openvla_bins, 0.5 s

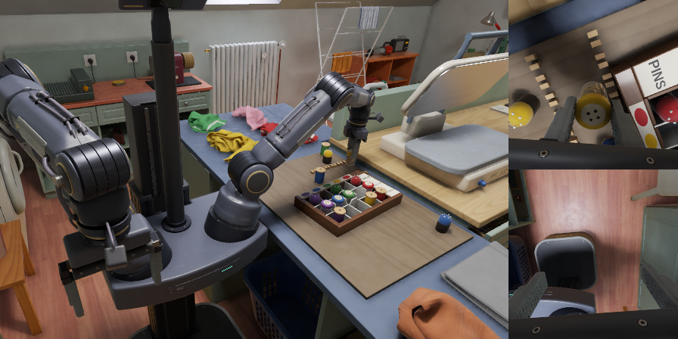R -214 193 574, -4 87 50, -84 24 -49, 110. L 384 -64 1421, -4 87 50, 12 50 -86, 39. Base. Camera 1598, 4 -87 -50

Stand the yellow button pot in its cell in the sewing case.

128 128 128 128 128 128 255 123 148 45 128 128 128 76 128 128 128
